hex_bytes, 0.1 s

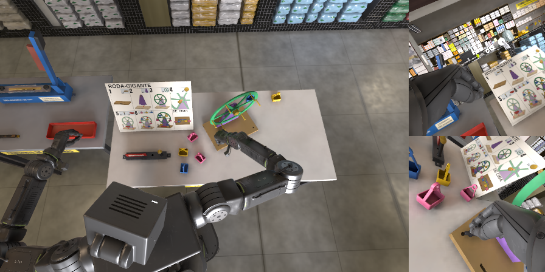R 89 1152 405, 0 100 0, -75 0 66, 0, tips 13 35 104, 20 42 106, 5 41 105, -8 35 50, -18 34 45. L -537 912 348, 34 79 51, -1 54 -84, 0, tips 12 -35 104, 18 -42 105, 3 -41 105, -10 -42 102, -23 -44 92. Base. Camera 1228, 1 93 36, 100 -1 0

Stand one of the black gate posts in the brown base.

7EC80080A7F17C57AAFFC7FB7C180E81483E81480083981080080080D7FC7FF80C800800800800800800FFF800800800800800800800800800800800800800800800800800800
